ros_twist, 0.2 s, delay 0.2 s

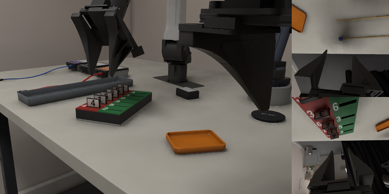R 412 -103 101, 55 42 -72, -59 81 2, 44. L 397 296 125, -1 -2 -100, 3 100 -2, 75. Camera 637 419 202, -51 -81 -27, -85 53 0

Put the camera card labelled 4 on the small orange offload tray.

right_twist: {linear: {x: 0.037, y: -0.012, z: -0.078}, angular: {x: -0.14, y: 0.09, z: 0.02}}
right_gripper: {position: 0.044}
left_twist: {linear: {x: 0.000, y: 0.000, z: 0.000}, angular: {x: 0.00, y: 0.00, z: 0.00}}
left_gripper: {position: 0.075}
